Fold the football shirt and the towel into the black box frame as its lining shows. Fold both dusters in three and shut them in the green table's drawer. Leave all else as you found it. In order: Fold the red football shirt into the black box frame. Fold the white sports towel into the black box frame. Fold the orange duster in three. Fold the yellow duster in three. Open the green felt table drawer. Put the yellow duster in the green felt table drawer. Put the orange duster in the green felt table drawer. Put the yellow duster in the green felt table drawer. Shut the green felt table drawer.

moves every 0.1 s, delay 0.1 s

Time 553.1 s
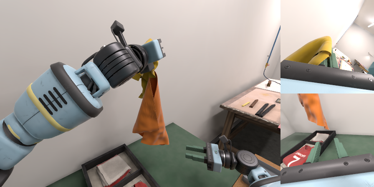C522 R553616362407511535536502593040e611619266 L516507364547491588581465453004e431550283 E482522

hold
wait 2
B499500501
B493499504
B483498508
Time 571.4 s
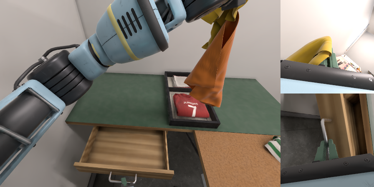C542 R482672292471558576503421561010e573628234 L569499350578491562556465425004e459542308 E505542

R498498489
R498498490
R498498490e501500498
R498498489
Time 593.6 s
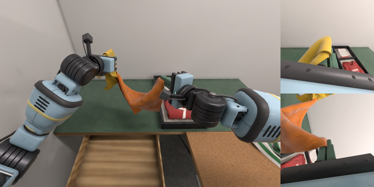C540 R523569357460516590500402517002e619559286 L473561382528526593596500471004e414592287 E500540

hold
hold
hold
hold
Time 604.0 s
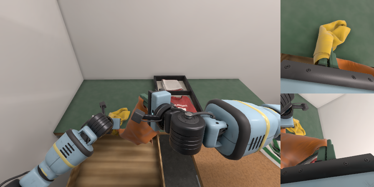C540 R503576338457528586499405531002e604561296 L466642357501577564600500498004e413613266 E500540

hold
hold
hold
hold
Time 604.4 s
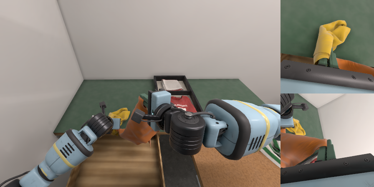C540 R503576338457528586499405531002e604561296 L466642357501577564600500498004e413613266 E500540

hold
hold
hold
hold
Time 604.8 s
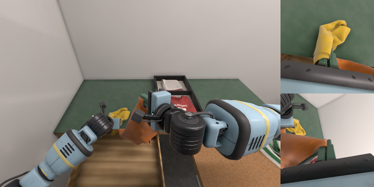C540 R503576338457528586499405531002e604561296 L466642357501577564600500498004e413613266 E500540

hold
hold
hold
hold
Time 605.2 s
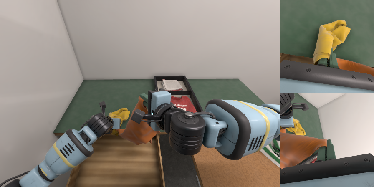C540 R503576338457528586499405531002e604561296 L466642357501577564600500498004e413613266 E500540

hold
hold
hold
hold
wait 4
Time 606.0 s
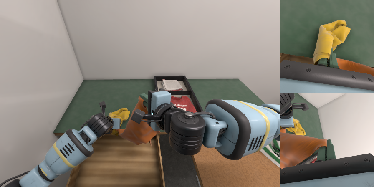C540 R503576338457528586499405531002e604561296 L466642357501577564600500498004e413613266 E500540

Le512509493
Le522516487
Le526517485
L500500500e527515486
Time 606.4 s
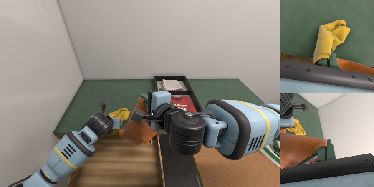C540 R503576338457528586499405531002e604561296 L466642357501577564600500498004e421618262 E500540

Le529514486
Le530512487
Le521507491
L500500500
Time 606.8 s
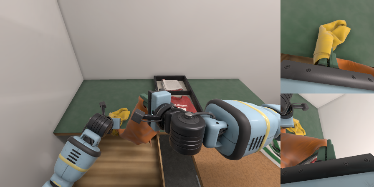C540 R503576338457528586499405531002e604561296 L466642357501577564600500498004e432623256 E500540

hold
hold
hold
hold
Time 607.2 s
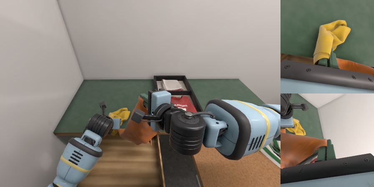C540 R503576338457528586499405531002e604561296 L466642357501577564600500499004e432623256 E500540

hold
R500500499500499500500 L499504494497500500500
R499500498 L497509487495500500500
R499500497 L496512485494500500500
R499500497 L496511487494500500526
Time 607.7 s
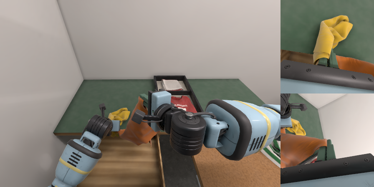C540 R503576337456528585499405531002e604562296 L465645353501580560600500498004e431624254 E500540

R499500497 L498506492
R499500497 L500502497
R499500497
R498500498500499501500 L500499499
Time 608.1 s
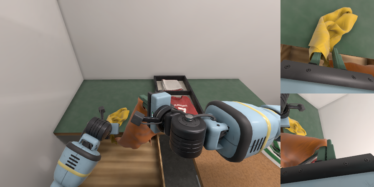C540 R502576336456528585499405531002e604562296 L464647351501582557600500498030e431624253 E500540

R498497500 L498491494
R499494503500500500500 L497483489
R499492504 L497480486
R499492504 L496481485499500501503
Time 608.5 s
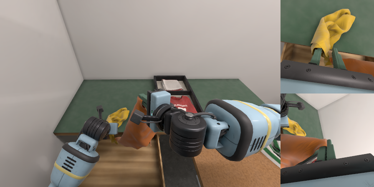C540 R502574336455528585499405531002e603561296 L463641347501582557600499498030e430625252 E500540

R499492504 L496481486
R499492504 L496480487501500500500
R496492507498500500500 L494482490507500499500
R493491509496500500500 L490484492512501499500
